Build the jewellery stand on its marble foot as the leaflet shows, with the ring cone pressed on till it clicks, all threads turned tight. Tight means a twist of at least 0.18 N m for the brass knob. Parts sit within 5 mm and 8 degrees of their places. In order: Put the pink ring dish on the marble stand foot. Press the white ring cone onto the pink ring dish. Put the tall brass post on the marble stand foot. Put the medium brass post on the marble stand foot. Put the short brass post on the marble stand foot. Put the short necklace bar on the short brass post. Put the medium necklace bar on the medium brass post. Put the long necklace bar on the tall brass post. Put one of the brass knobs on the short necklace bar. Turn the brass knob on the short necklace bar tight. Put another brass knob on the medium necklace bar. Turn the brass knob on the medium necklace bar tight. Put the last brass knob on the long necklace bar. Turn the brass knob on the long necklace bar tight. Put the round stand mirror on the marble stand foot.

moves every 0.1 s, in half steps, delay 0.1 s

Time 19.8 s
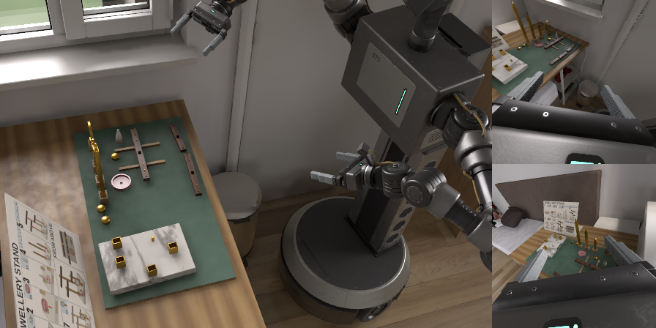C549 R484772591441532426421494561110e554701624 L584803510431546556567513573110e679776431

hold
R500494500 L500494500
R500480500e500482500 L500480500e500482500
R500464500e500464500 L500464500e500464500
R501452502e502454499 L501452502e500452500
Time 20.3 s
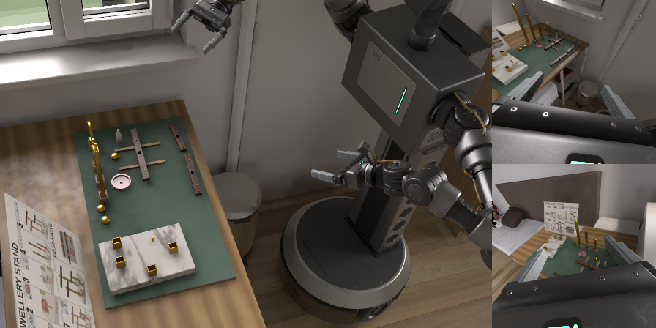C549 R484769591441532426421494561110e554699624 L584800510431546556567513573110e679775431

R501450502e504454500 L501450502e500454500
R501452502e504454500 L500452500e500454500
R500460500e498458501 L500460500e500460500
R500476500e489470501 L500476500e500470500
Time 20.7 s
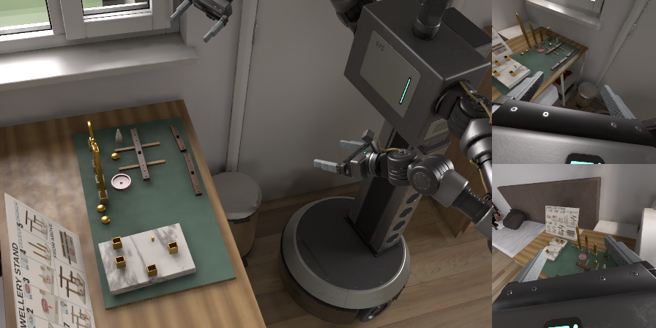C549 R485759592441532426421494561110e555689624 L584790510431546556567513573110e678765431

Re492486502
hold
hold
hold
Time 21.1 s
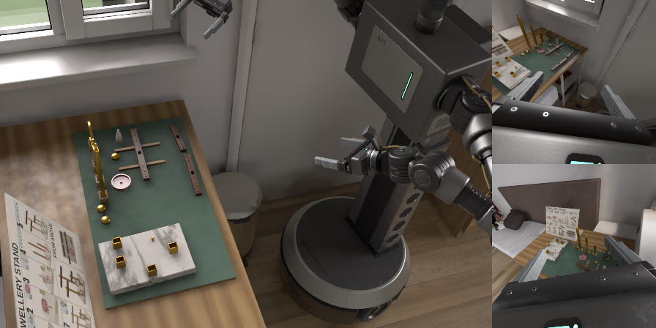C549 R484758592441533426421494561110e553686625 L584788511431546556567513573110e679761431

hold
B500500503
R500500500 B500500512
B500500526
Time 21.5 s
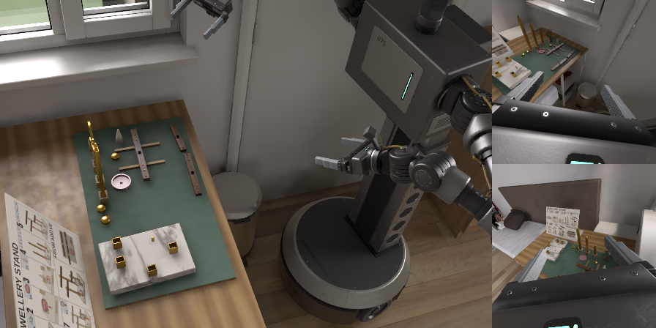C549 R484757591441532426420494560110e554685624 L584788510431546555567513573110e679761431

R502500495 L503500496e504488498 B500500539
Re501500497 Le507476501 B500500551
Re501500497 Le505474502 B500500560
R501498497 B500500567
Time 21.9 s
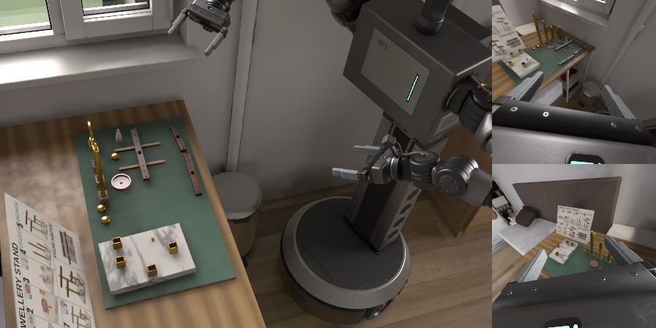C549 R486758568452532419413494549110e550685612 L595788501424546546557513581110e697758434

Le504484500 B500500572
R500500500 B500500575
L502500499 B500500574
B500500571
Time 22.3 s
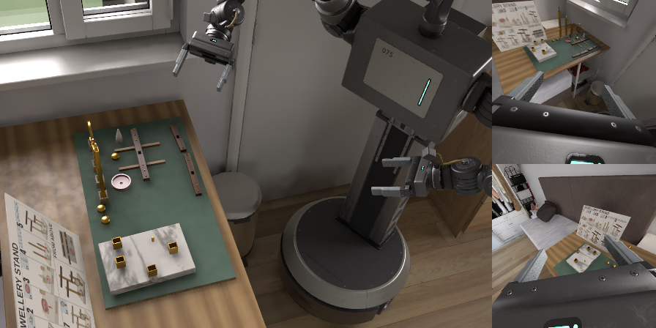C549 R495758530470532410405494529110e549686588 L616788489416546528538513592110e730755446

B500500566
B500500559
B500500549
R497500504 Le497508499 B500500538
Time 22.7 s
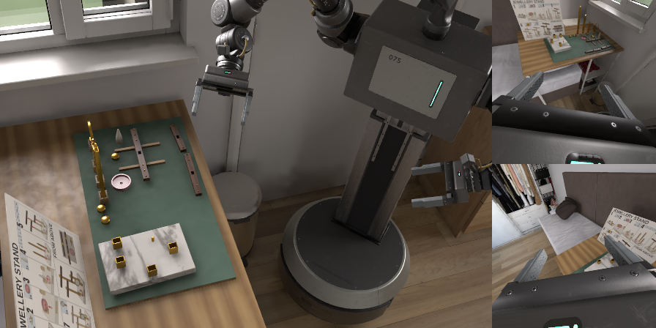C549 R510757500488533406401494511110e552686566 L637788483412546512519513597110e758755463

L496498502e498518496 B500500525
R497500504 L496500502e495520496 B500500511
R496500505 Le494526497 B504500502
L496500502 B512500500
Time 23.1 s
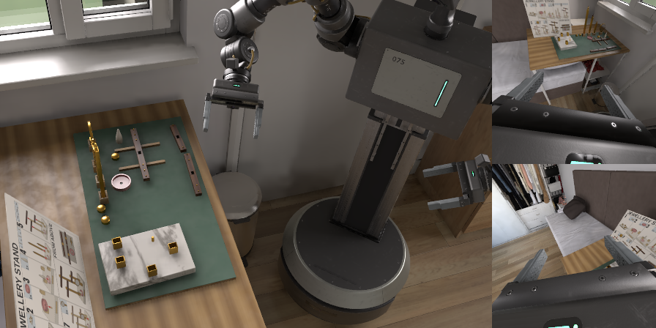C549 R516757491494532406400494504110e554685558 L644788482411546506513513598110e767758471

B521500499
B531500499
B540500499
B548500500
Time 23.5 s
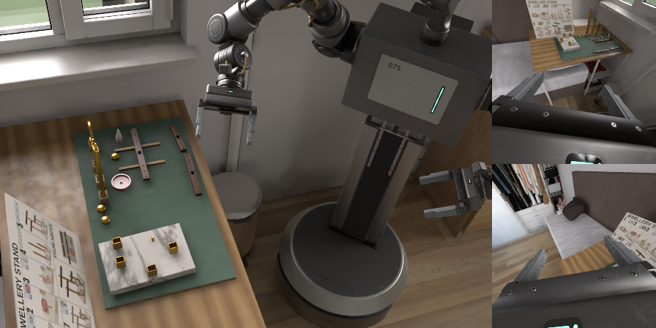C549 R511757482494532406400494505110e550686550 L639788473411546506513513598110e763760463

B554500500
B560500500
R499502498 B564500499
B566500499
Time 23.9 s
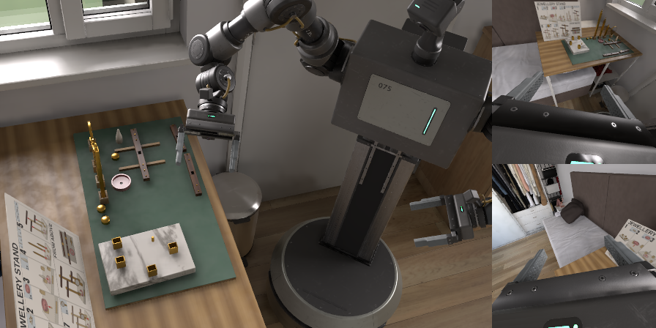C549 R500757460494532406400494505110e540686530 L628788451411546506513513598110e753760442

B568500500
B568500500
B567500500
B564500499
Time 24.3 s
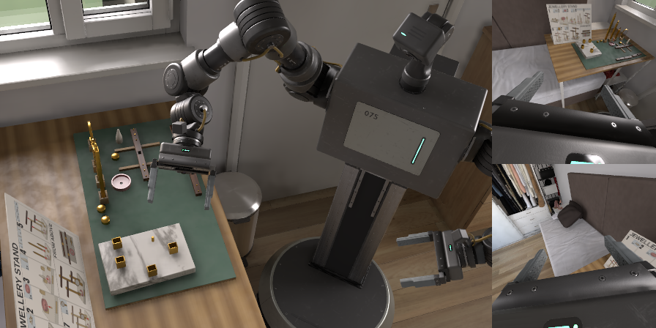C549 R488757433494532406400494505110e527686503 L615788423411546506514513598110e740760416

B559500499
B553500500
B547500500
B539500500
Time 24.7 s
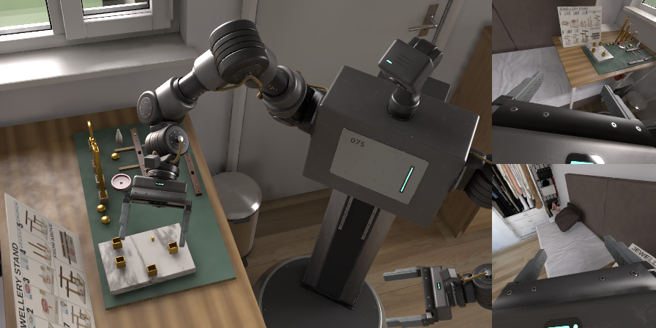C549 R476758410494533406400494505110e516686480 L604788401411546506514512598110e729760392

B531500500
B521500500
B511500500
B503500497
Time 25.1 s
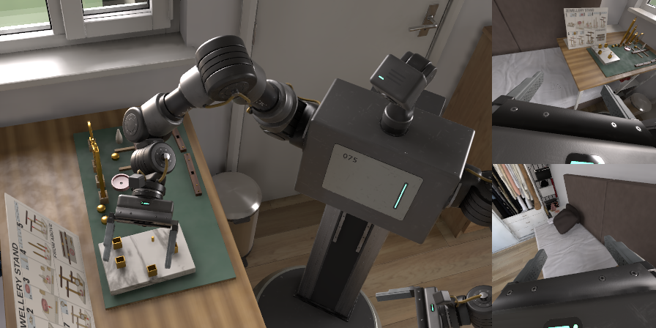C549 R471758399494533406400494505110e510686467 L599789389412546507514512598110e723760379

B500500488
B499500474
R496502502 L496500500e501492497 B499500460
Le497494499 B500500449
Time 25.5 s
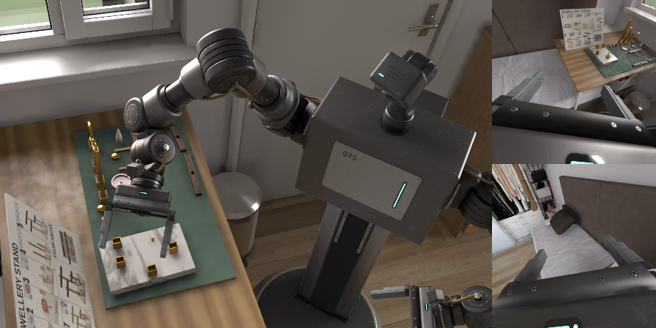C549 R467757408489532406401494510110e508686471 L594788391412546511519513597110e718760375

R493502504 B500500440
B500500433
L500500504 B500500428
B500500425
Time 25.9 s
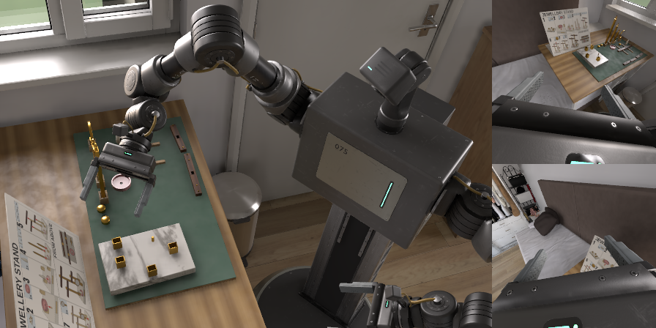C549 R451758437471532410404494528110e505686490 L573788397415546527537513592110e695760359

Le497508499 B500500425
B500500428
B500500434
B500500442
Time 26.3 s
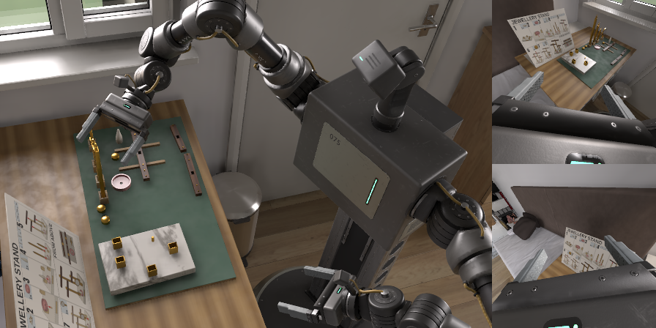C549 R442758475452532418413494549110e506686515 L551789409424546545556513582110e661761344

B500500452
L504498498 B500500464
R502500495 B500500476
B500500489
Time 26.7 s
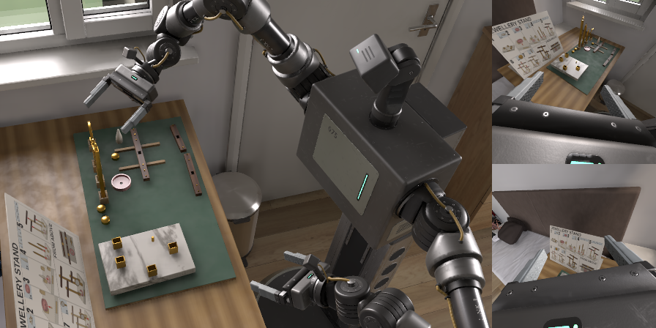C549 R441757499442532425420494560110e510686531 L540788418430546555567513574110e637760339

R502500495 L503500496
hold
hold
hold
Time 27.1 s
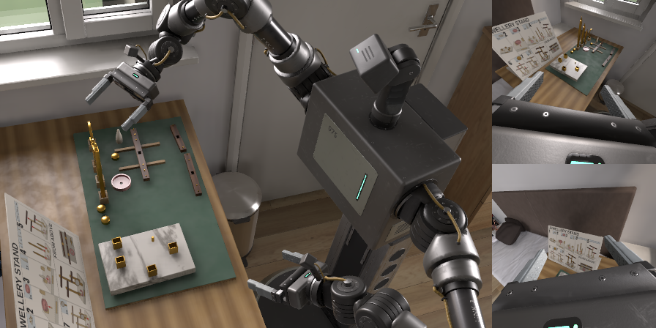C549 R441757500441532426421494561110e510686533 L540788419431546556567513573110e635760339

hold
hold
R497506504504500500500
R488522515514502502500
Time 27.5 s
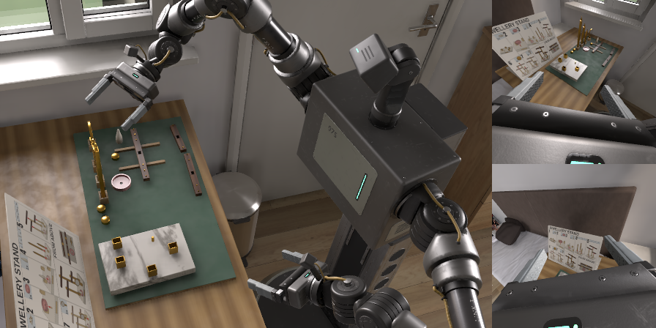C549 R441758500441533426421494561110e510686532 L540788419431546556567513573110e635760339

R471548535530504505500
R455568557547504507500
R441584582564506510500e474542432
R432586603579504513500e472556415
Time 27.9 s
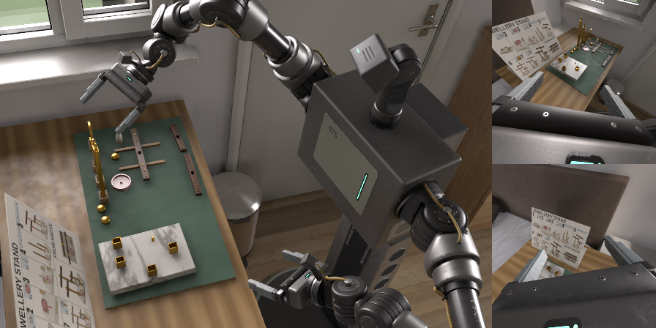C549 R434769509438548438423476559110e508689528 L540788419431546556567513573110e635760339

R426574617593502515500e473570406
R422552627605498515500e477582399
R426530622611490510500e477594399
R440514610612484498500e479604407
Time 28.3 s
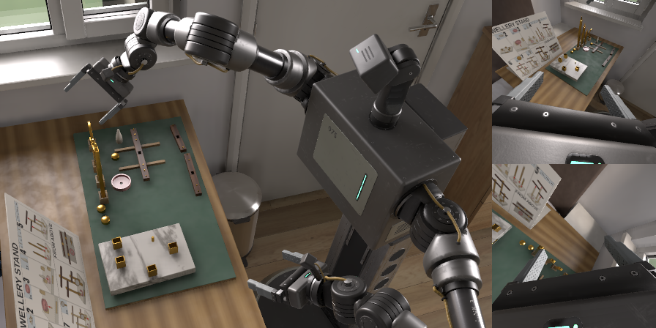C549 R418783533432570479427437526110e502703510 L540788419431546556567513573110e635761339

R450498594612480487500e484614413
R456480568612480482500e491618421
R459464537607480480500e502616427
R462454504603482482500e507616435
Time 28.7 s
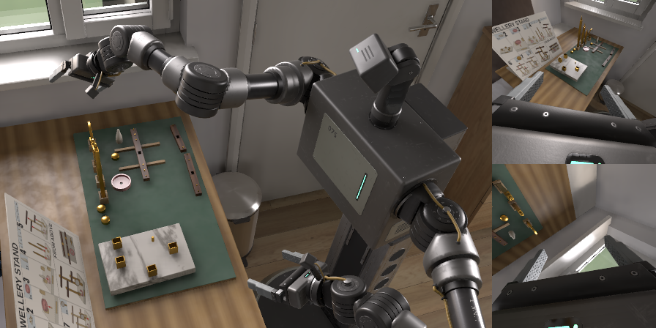C549 R407781551438573529422448465110e498725493 L540788419431546556567513573110e635760339

R465450476594484485500e513606446
R470454455581486487500e517596455
R476462445569488489500
R482474444554488492500
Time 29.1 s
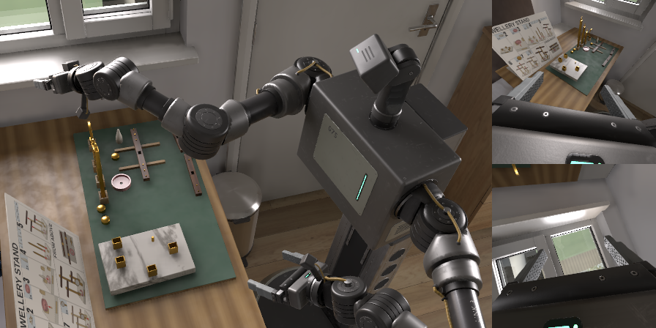C549 R400772545439550562425490435110e500747482 L540788419431546556567513573110e635760339

R488480452541490497500
R494488467526494498500
hold
R498498496503500501500
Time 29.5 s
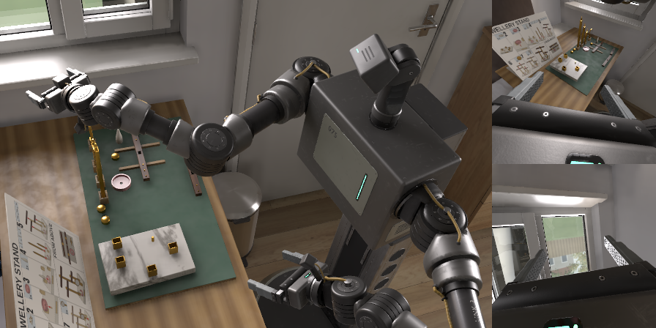C549 R398768536437535569429510430110e503757477 L540788419431546556567513573110e635760339

hold
hold
hold
hold
R501500502
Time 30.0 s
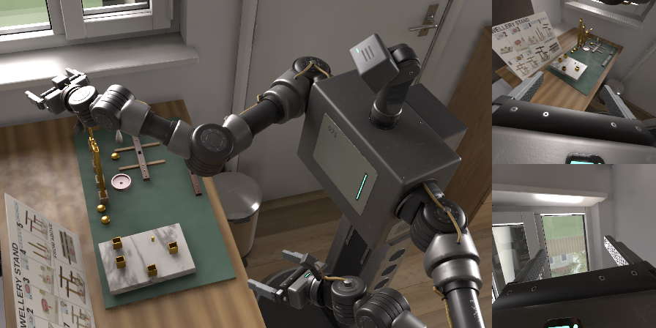C549 R398768536437535569429510430110e503757477 L540788419431546556567513573110e635760339

hold
hold
R501500502
hold
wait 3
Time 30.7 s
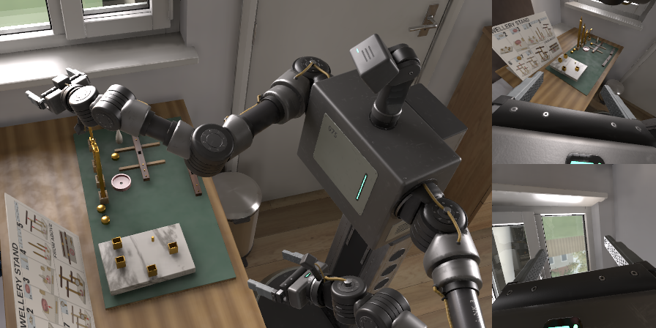C549 R398768536437535569429510431110e504758477 L540788419431546556567513573110e635760339

R498500505497500504500
R497500508497502506500
R498500513494502510500e495514503
R495500516491502514500e491520505
R494500519490502516500e493518504
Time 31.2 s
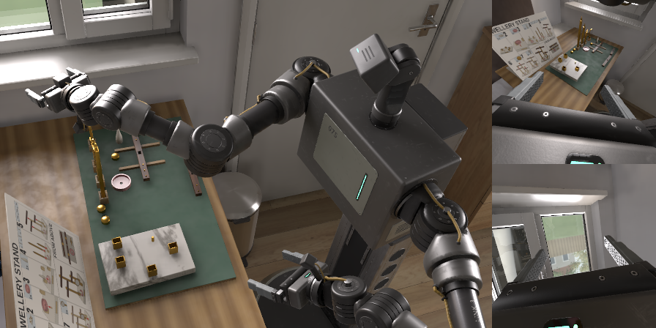C549 R398768538436534569428505431110e503759477 L540788419431546556567513573110e635760339

R493500522490502519500e496518505
R494496523487502523500e497524506
R494496528483504524500e492526511
R495496530483504527500e492530511
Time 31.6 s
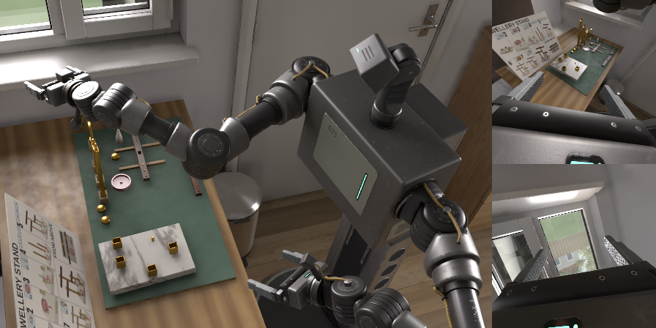C549 R396768542433530567427489432110e502763479 L540788419431546556567513573110e635760339

R493492531482502530500e492530511
R493490531479500533500e492532511
R495486530478498536500e493538513
R496484527476496537500e494542514
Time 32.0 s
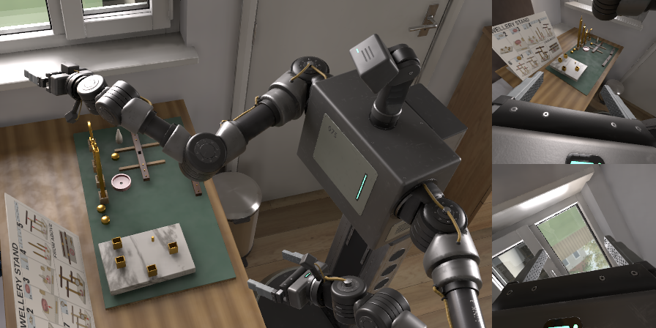C549 R395767548428525565431464437110e500769481 L540788419431546556567513573110e635761339

R497482524475496538500e493544517
R499480521473494539500e495544516
R502476517471490540500e498548517
R506472511471486540500e496552522
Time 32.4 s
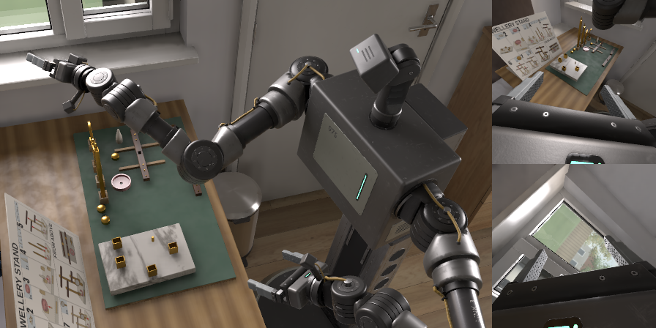C549 R394763553420516559447436445110e499778484 L540788419431546556567513573110e635761339

R506470503470484538500e496556527
R510466497469480536500e496558531
R511452487472472537500e495562539
R514424479492464531500e487562554
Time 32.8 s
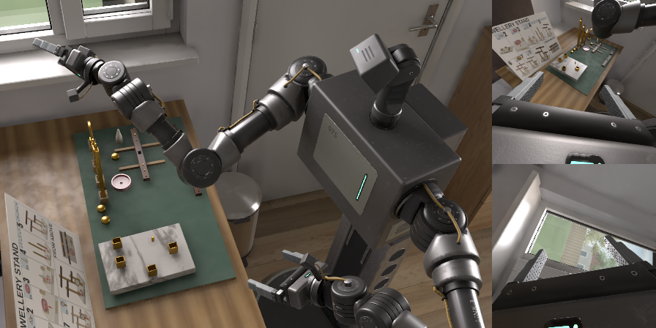C549 R396756554411504546474413457110e498789489 L540788419431546556567513573110e635760339

R517390471532460522500e474558579
R517368468579466509500e458540601
R516372467613480500500
R518390461633490496500
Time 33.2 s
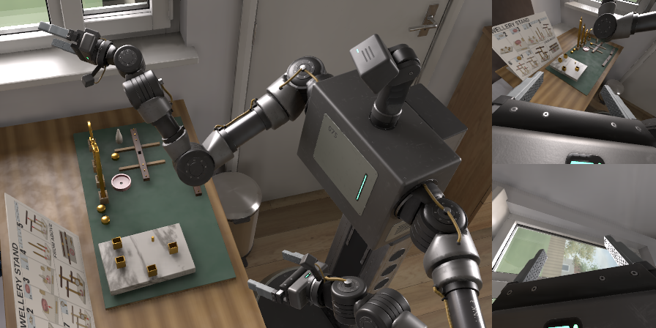C549 R399736549403484520500422438110e493800504 L540788419431546556567513573110e635760339

R519424454644496491500
R522456455651502487500
R520494469653508481500
R518530495647514475500
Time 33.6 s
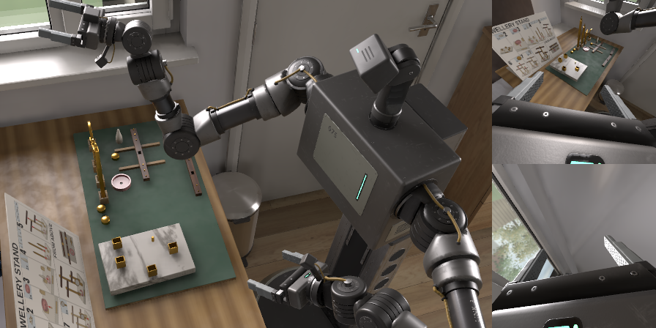C549 R403719539402482498501510401110e484801530 L540788419431546556567513573110e635760339

R517562527635518470500
R519584558622522466500
R525596577609524463500e527508630
R534598586600526462500e538502638
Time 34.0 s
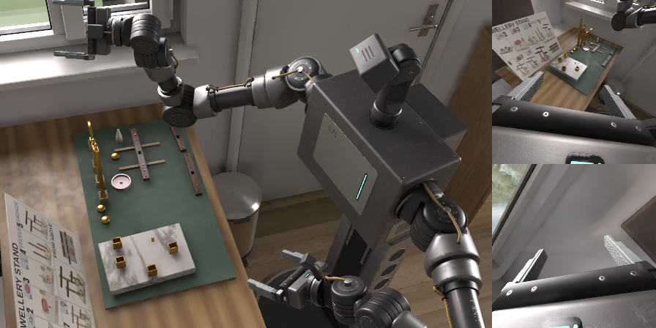C549 R407731544400505504502588453110e483801560 L540788419431546556567513573110e635761339

R543596591598526458500e545490639
R550586596595524457500e550476634
R554578596588524457500e554464625
R552570590568522467500e561456617
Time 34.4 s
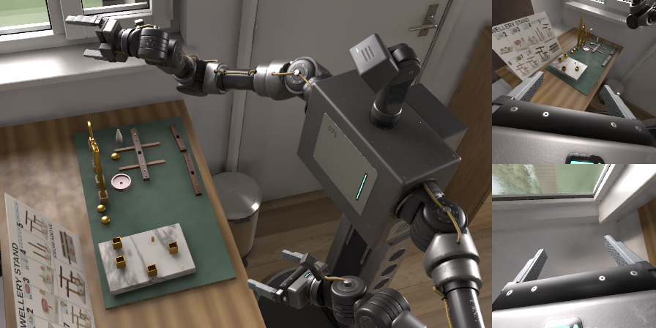C549 R415751563407520532527594521110e492798589 L540788419431546556567513573110e635760339

R540556581535518484500e564450606
R523540565498514505500e558444589
R508524550475508522500e550444571
R502514535467502531500e547442556
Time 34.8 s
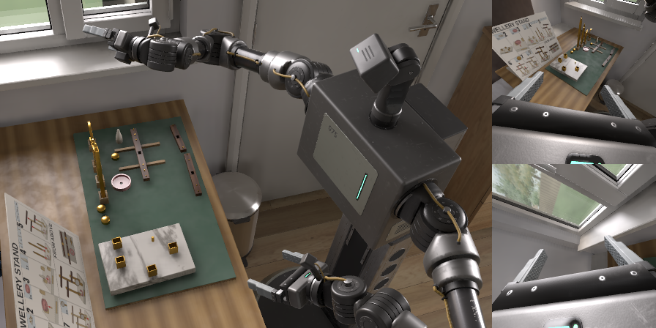C549 R424763580415519550542581541110e505787613 L540788419431546556567513573110e635760339

R499504521465498532500e537434549
R498496510467496531500e526424536
R496490502472492528500
R493486490483488524500
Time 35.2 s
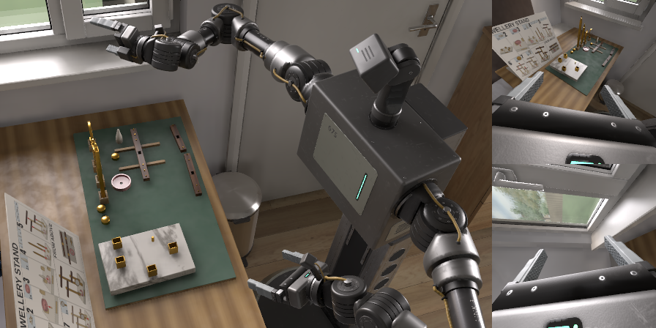C549 R424764585412511546522596520110e513773623 L540788419431546556567513573110e635760339

R489486483499486516500
R485488481517488507500e490392489
R483496480527492500500e482396473
R483504480529496496500e473404462
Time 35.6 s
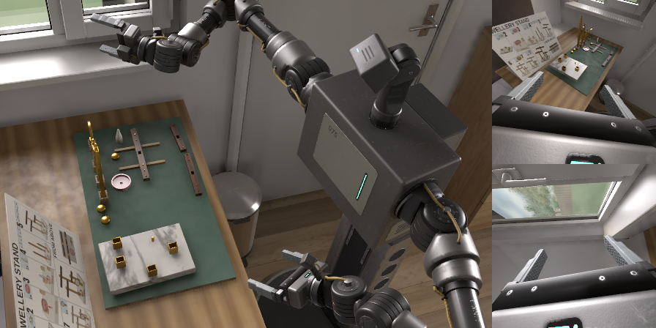C549 R421762583407501537508598519110e514751624 L540788419431546556567513573110e635761339

R483512480527498495500e469418453
R482516478525500496500e464430444
R482520473521498498500e459440438
R482522466521496496500e460456433
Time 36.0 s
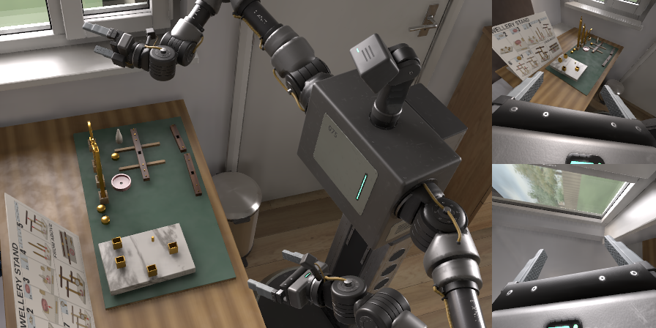C549 R417763578406495535509592538110e507731614 L540788419431546556567513573110e635760339

R483526459519496497500e456466433
R485528454517494498500e456470428
R486530451515492499500e458476427
R488534450514492497500e460490431
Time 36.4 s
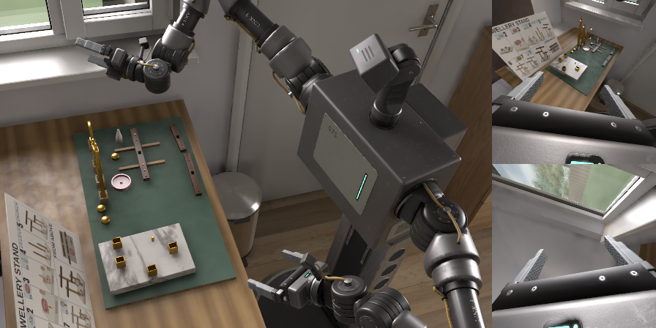C549 R414769570405492531509586551110e497722598 L540788419431546556567513573110e635760339

R489534449512490498500
R492536450510490497500
R494536449510490497500
R496538453507492496500
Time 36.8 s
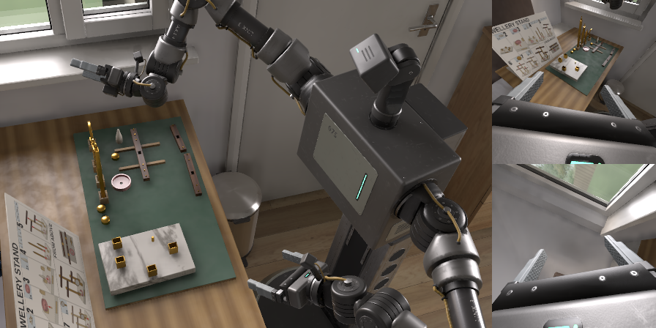C549 R411776559403490523506581559110e489720582 L540788419431546556567513573110e635760339

R497536456507492496500
R498534461505492497500
R499530464505490497500
R501528468504492498500
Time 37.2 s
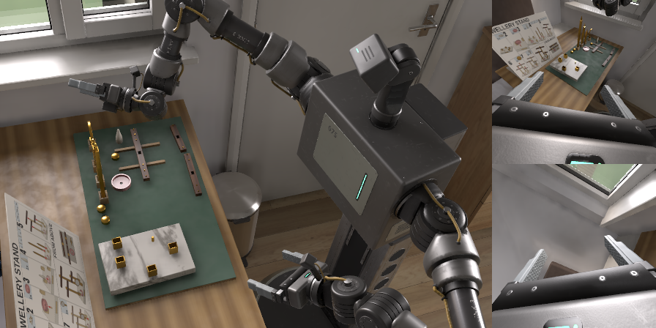C549 R410783550402491517504577563110e484723571 L540788419431546556567513573110e635760339

R503524471504494498500
R502520478502496499500
R502514486502496499500
R500508491
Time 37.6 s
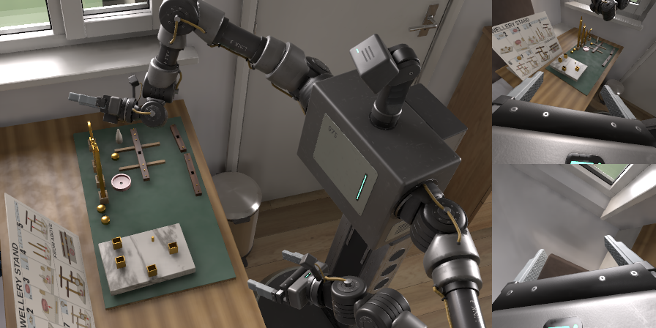C549 R411789544401492512502576565110e481725563 L540788419431546556567513573110e635760339

hold
hold
hold
R502502499505496493469
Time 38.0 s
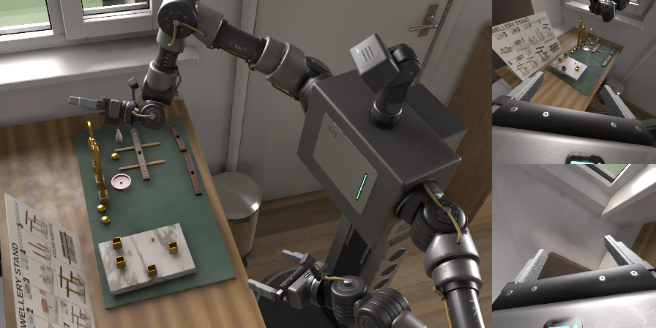C549 R411790542401492511501575566110e481725562 L540788419431546556567513573110e635760339

R504504500510492486500
R506504503515490477500
R512506505517486473500
R519504510519484472500e553516646
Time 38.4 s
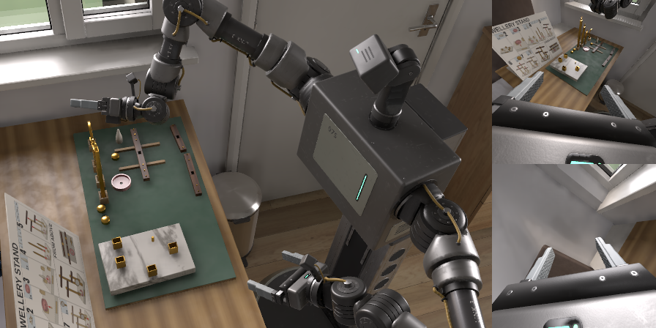C549 R412791542400504506507569572079e483724571 L540788418431546556567513573110e635760339

R530506509521482471500e562522641
R545508513521480471500
R560512516522478473500
R575522519521478476500e563502578
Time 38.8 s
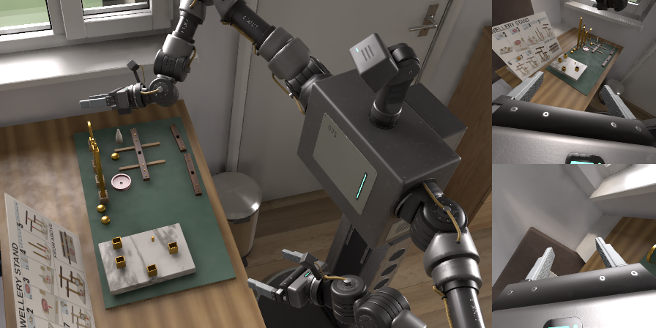C549 R419792545403524494509555583079e495727598 L540788419431546556567513573110e635760339

R585534521521476480500e566526583
R584552519522472482500e564552584
R574564513521470484500e555560571
R558574504521470489500e535560550
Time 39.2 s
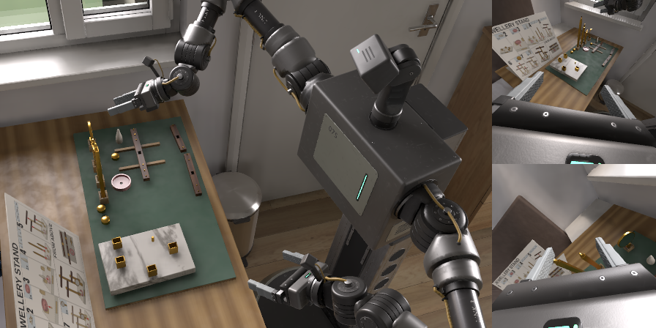C549 R436801549410539482499540591079e508732615 L540788419431546556567513573110e635761339

R545582495522470491500e517558529
R532588488524468490500e507560519
R519590485524470490500e500564513
R510594484524470490500e503586514
